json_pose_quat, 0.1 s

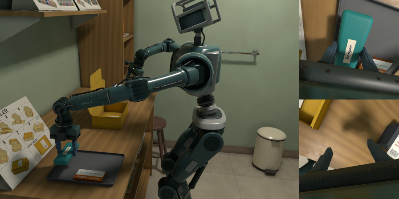R 430 -246 168, 36 -1 -93, 66 -70 26, 86. L 558 482 65, 0 0 -100, -100 -3 0, 55. Base. Camera 111 1383 649, 11 -94 -34, -99 -12 2
{"right": {"position": [0.430, -0.246, 0.168], "rotation": [0.076, 0.906, 0.380, 0.168], "gripper": 0.086}, "left": {"position": [0.558, 0.482, 0.065], "rotation": [0.002, 0.719, -0.696, 0.001], "gripper": 0.055}, "base": [0.000, 0.000, 0.000]}

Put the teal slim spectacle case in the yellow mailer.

{"left": {"position": [0.558, 0.483, 0.096], "rotation": [0.003, 0.719, -0.695, 0.001], "gripper": 0.050}}
